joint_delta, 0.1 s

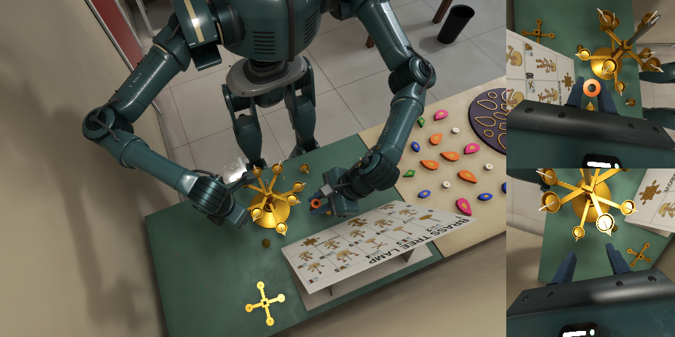R joints 73 60 -76 99 -89 90 -84, 448 -291 218, -8 13 -99, 85 53 0, 56. L joints 69 7 -70 64 -90 76 -55, 508 -87 208, -15 -52 -84, -96 27 1, 25. Torso joints 452. Base. Camera 691 -263 913, -45 8 -89, 36 93 -9

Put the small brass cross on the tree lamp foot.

R497493507459508490558500 L524499492602461475686476 B500500500
